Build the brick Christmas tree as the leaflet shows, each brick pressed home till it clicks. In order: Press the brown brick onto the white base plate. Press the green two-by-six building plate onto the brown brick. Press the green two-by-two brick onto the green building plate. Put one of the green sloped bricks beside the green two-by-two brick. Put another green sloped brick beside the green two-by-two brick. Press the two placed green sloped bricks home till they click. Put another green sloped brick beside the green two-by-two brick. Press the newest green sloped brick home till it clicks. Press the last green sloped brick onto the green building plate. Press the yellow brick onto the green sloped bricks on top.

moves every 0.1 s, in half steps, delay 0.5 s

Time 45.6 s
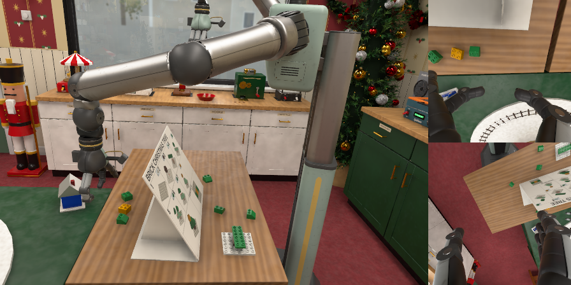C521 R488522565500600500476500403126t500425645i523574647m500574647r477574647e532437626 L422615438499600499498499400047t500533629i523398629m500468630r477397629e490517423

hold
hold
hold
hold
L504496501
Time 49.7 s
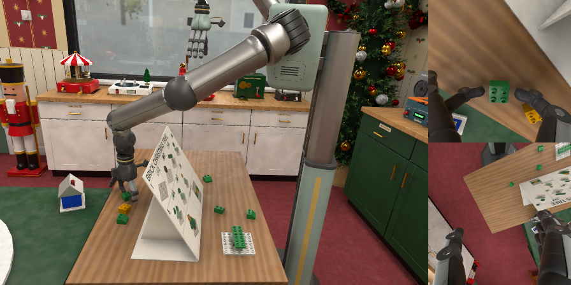C521 R489522565500600500476500403126t500425645i523574647m500574647r477574647e532437626 L428652491500600499565499424047t500533629i523398629m500468630r477397629e483542457

Lt500494500m500507500
Lt500491500m500510500
Lt500489500m500511500
Lt500489499m500510500
Lt500497498i500501502m500505498r500502501
Lt500493495i500504504m500514492r500505505
Lt500488492i500506505m500522485r500506505
L502486501t500487493i500508506m500522486r500506505
L502464501t500485493i500508506m500524487r500506505
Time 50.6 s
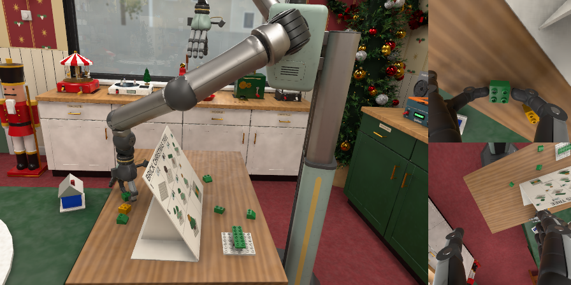C521 R489522565500600500476500403126t500425645i523574647m500574647r477574647e532437626 L428652491500600499565500424031t500526629i523398629m500478630r477397629e483542458

L501436498502502501500r500507505e492468467
L499412497504506501500t500485493i500501501m500524486r500507505
L492390493507514505500r500506504
L485378488510520506500i500499499r500506504
L481376482513524510500
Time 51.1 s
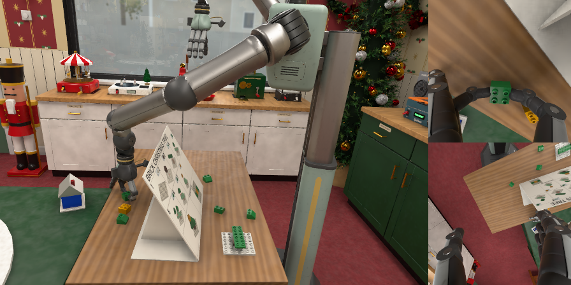C521 R488522565500600500476500403126t500425645i523574647m500574647r477574647e532437626 L428651491500600499565500424025t500523628i523405636m500480629r477403634e482542457

L479378477518530514500
L486384469522536520500i500503502
L498392461525540525500
L514404454523544528500
L532416450521546530500
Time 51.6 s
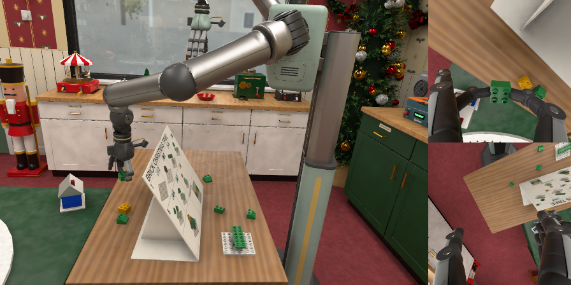C521 R489522565500600500476500403126t500425645i523574647m500574647r477574647e532437626 L426626489496600505557506418025t500523628i523411640m500480630r477412641e482531442

L549426446515548532500
L565436444509548532500i500499499
L578448443502546529500
L585456443496546526500i500500499m500524485
L589466443491546522500i500502501
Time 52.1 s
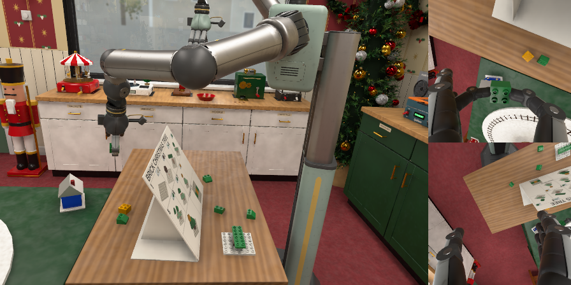C521 R488522564500600500476500403126t500425645i523574647m500574647r477574647e532437626 L423596480482594527522531408025t500523628i523414642m500480630r477415642e495518417

L593474444489544522500i500504502
L596480447486544518500i500505503e595442477
L597488450483542517500e589448488
L601498452480542513500e581450495
L602508454477542508500e571454500
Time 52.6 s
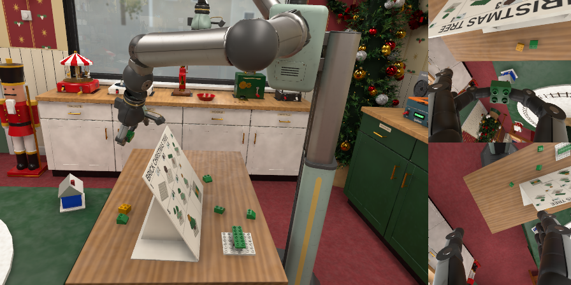C521 R489522564500600500476500403126t500425645i523574647m500574647r477574647e532437626 L441580465472586542471534411025t500523628i523414641m500480630r477415642e524503396

L605522457474540505500
L603534463471538502500
L602546469472536500500
L601558473474534496500
L599568477474532494500
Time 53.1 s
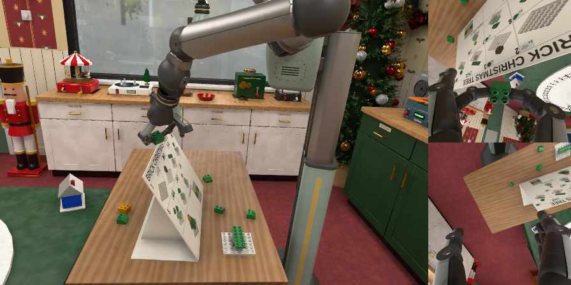C521 R489522564500600500476500403126t500425645i523574647m500574647r477574647e532437626 L467576450475588540432513427025t500523628i523419644m500480630r477415642e549486392

L595578482477530493500e486506499
L589586486479528494500e474520494
L584592488481524493500e461528491
L579596490483522493500e447542492
L571604494485522494500e441562492
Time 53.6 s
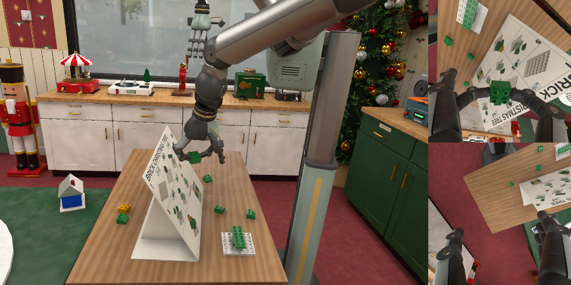C521 R489522565500600500476500403126t500425645i523574647m500574647r477574647e532437626 L495587440485596524411497455025t500523628i523420645m500480630r477415642e561476394

L557606497487520495500
L542604497491518496500
L530590499494514498500
L517566500496510499500
L508540501
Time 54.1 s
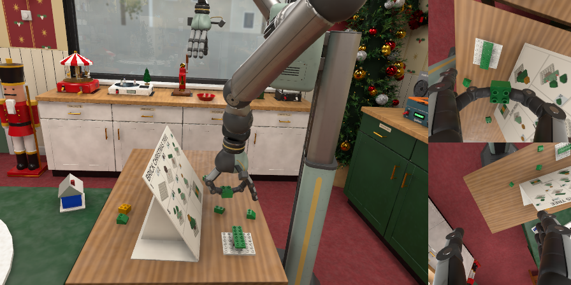C521 R489522564500600500476500403126t500425645i523574647m500574647r477574647e532437626 L518612435496600508402497479025t500523628i523420645m500480630r477415642e552482392

L504516501500502500500
hold
L502496501
hold
hold
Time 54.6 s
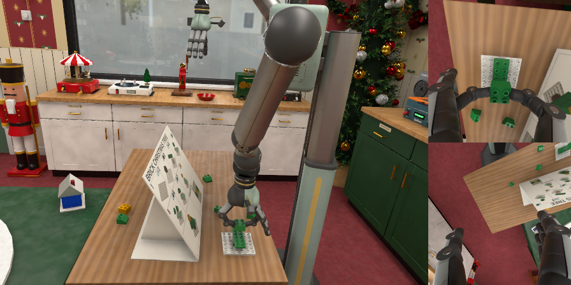C521 R488522564500600500476500403126t500425645i523574647m500574647r477574647e532437626 L528638434500600500400500495025t500523628i523420645m500480630r477415642e537501392

hold
hold
hold
hold
L502504501
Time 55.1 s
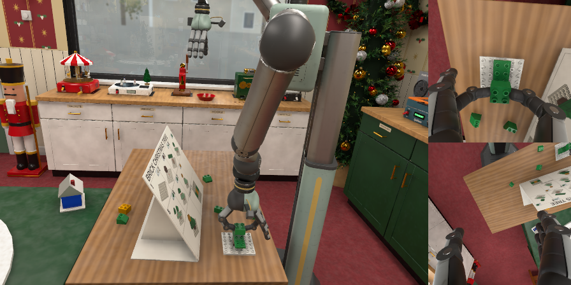C521 R489522564500600500476500403126t500425645i523574647m500574647r477574647e532437626 L529640434500600500400500496025t500523628i523420645m500480630r477415642e536502393

L500508500
L502510501
L501510503
L501508503
L502508501
L502508501
L502512501
L502518501
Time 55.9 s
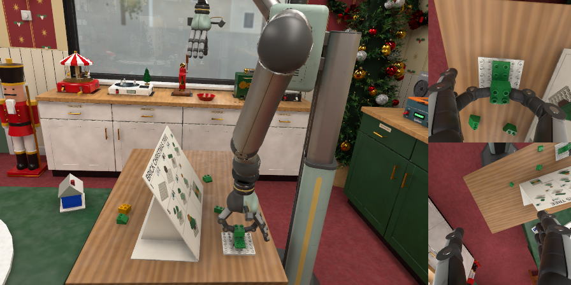C521 R489522564500600500476500403126t500425645i523574647m500574647r477574647e532437626 L528642434500600500400500496025t500523628i523420645m500480630r477415642e535504393

L504522501
L504526501
L504526501m500524489
L504526501
hold
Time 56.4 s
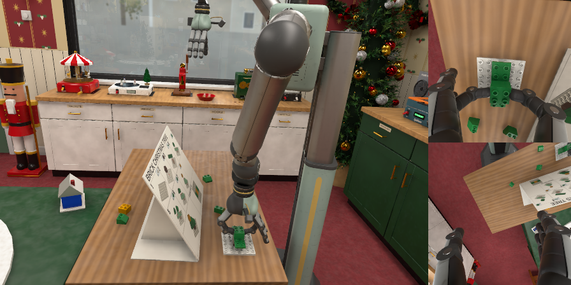C521 R489522565500600500476500403126t500425645i523574647m500574647r477574647e532437626 L528644434500600500400500496026t500523628i523420645m500480629r477415642e533505393

hold
L504508501
L504494501
L502488501
L502486501
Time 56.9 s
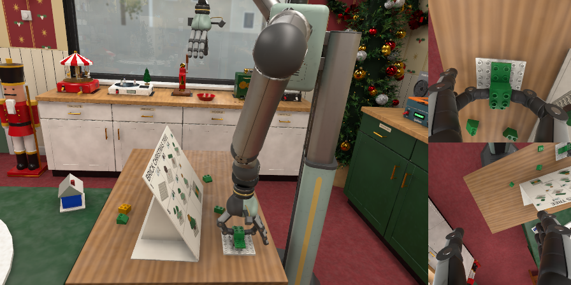C521 R489522565500600500476500403126t500425645i523574647m500574647r477574647e532437626 L528645434499600500400499495027t500524625i523420645m500479626r477415642e533507394

Lm500525485
hold
hold
L502498501
hold
